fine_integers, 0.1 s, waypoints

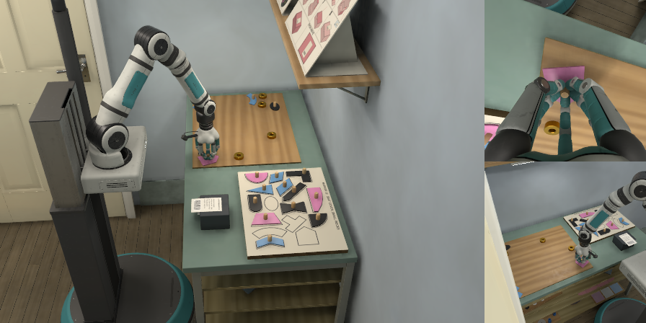R 406 289 33, 0 0 -100, 62 79 0, 12, tips 0 -14 147, 13 -4 147, 8 11 147, -9 12 147, -14 -5 147. Base. Camera 432 -1518 1353, 5 80 -60, 100 -7 -1
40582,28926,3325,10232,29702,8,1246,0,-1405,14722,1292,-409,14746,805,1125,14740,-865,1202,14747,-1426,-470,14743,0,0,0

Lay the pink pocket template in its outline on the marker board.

40596,28941,3328,10133,29729,-66,0,0,227,13615,-1280,379,12889,-776,-1066,12865,730,-991,12877,1038,401,12963,3,48,0
